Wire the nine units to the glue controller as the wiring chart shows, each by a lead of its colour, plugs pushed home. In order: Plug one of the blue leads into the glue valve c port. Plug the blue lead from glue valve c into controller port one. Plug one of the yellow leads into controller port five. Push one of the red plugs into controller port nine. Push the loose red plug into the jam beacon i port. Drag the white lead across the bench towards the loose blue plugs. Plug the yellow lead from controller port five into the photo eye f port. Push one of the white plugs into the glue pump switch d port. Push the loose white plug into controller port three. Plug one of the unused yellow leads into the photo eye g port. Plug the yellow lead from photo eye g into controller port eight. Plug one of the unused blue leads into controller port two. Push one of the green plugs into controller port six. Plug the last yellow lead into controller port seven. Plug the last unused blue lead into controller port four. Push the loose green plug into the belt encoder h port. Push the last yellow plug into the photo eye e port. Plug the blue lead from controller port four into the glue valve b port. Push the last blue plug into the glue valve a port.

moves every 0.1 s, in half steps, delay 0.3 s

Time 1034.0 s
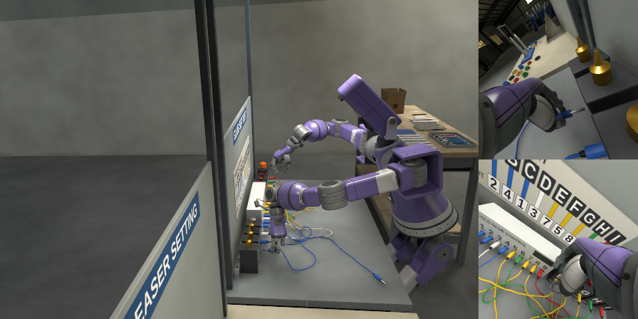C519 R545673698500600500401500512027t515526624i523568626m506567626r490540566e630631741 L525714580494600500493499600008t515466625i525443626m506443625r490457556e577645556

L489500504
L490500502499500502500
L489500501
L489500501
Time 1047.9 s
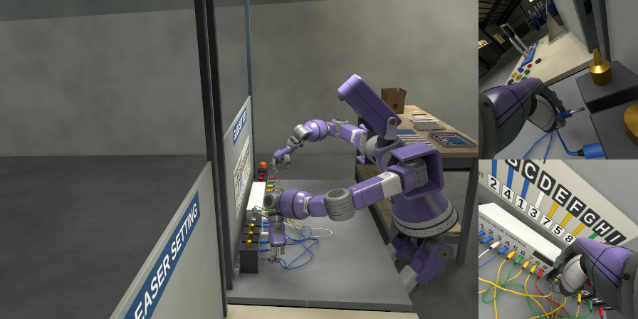C519 R545673698500600500401500512027t515526624i523568626m506567626r490540566e630631741 L523714565495600500491500600008t514466624i524443626m506442625r490457556e580649545

L493498499
L492500501
L490500502
L490500502
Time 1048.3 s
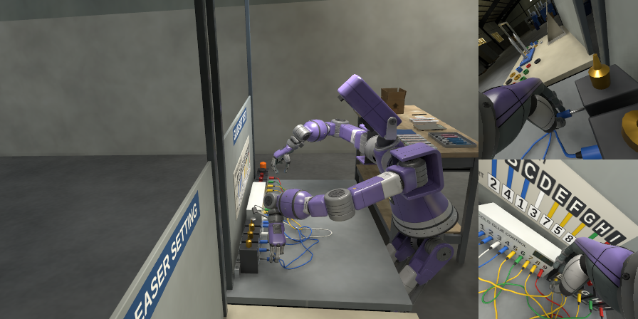C519 R545673698500600500401500512027t515526624i523568626m506567626r490540566e630631741 L522714564493600500491499600008t514466624i524443626m506442625r490457556e580649545

L489500501
L489500501
L489498501
L489498501
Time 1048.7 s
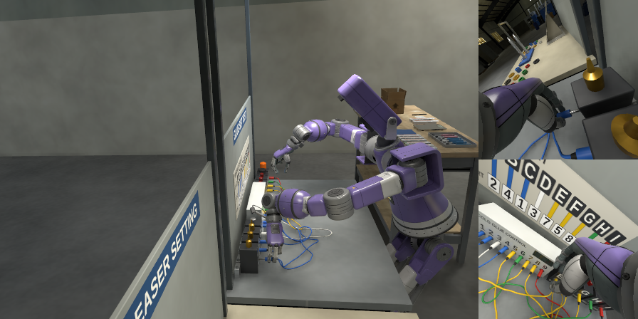C519 R545673698500600500401500512027t515526624i523568626m506567626r490540566e630631741 L520714565493600501491499600008t514466624i524443626m506442625r490457556e580649546

L489500501
L487500502
L487500502
hold
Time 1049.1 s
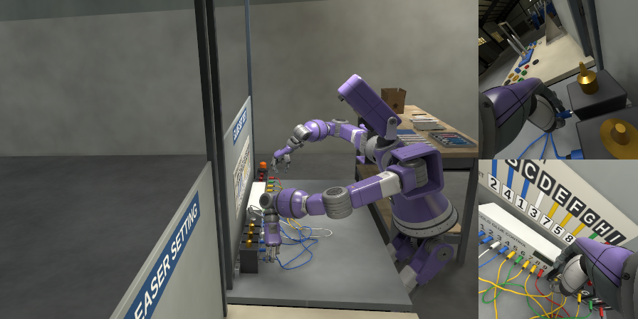C519 R545672698500600500401500512027t515526624i523568626m506567626r490540566e630631741 L518714565493600501491499600008t514466624i524443626m506442625r490457556e579649548

hold
hold
Lt505479492i498513495m500509495r500500501
L496500502t506472488i497516493m500513494
Lt506471488i496517493m500513494
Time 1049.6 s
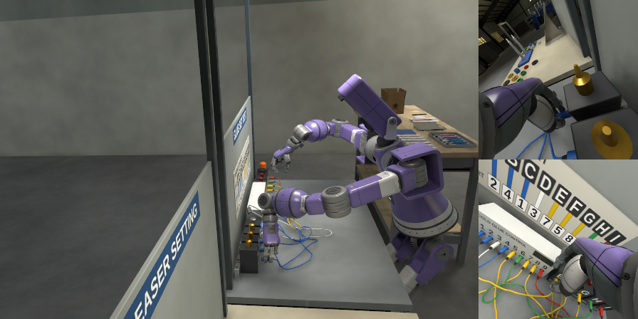C519 R545672698500600500401500512027t515526624i523568626m506567626r490540566e630631741 L516714565493600501491499600008t514466624i524443626m506442625r490457556e579649550

Lt506471487r500500499
L493498502m499513493
L490498502i497518492
L486498504
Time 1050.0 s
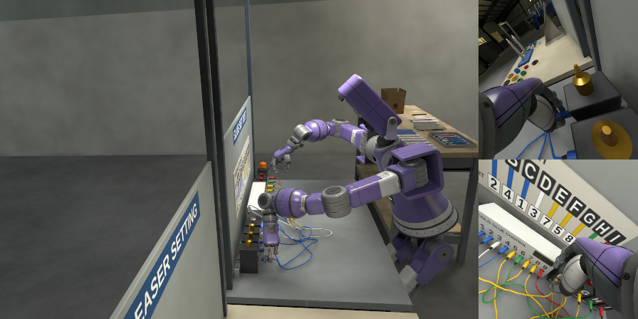C519 R545672698500600500401500512027t515526624i523568626m506567626r490540566e630631741 L516714565493600500491499600007t514465624i523443626m507442625r490457557e579649550

L483498504
L479498506
L478498507
L476498506t505471487i497517493
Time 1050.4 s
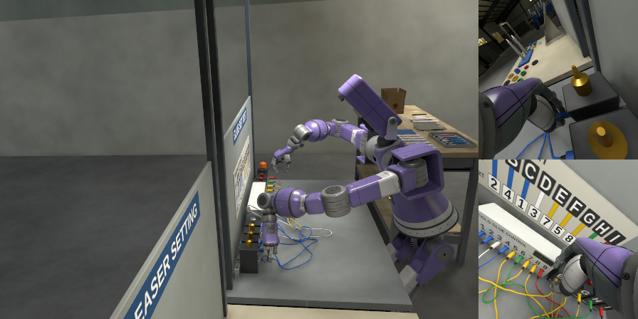C519 R545672698500600500401500512027t515526624i523568626m506567626r490540566e630631741 L516714565494600500490499600007t513464624i523443626m506442625r490457555e578649552

L479498506
L482498506
L480498504
hold
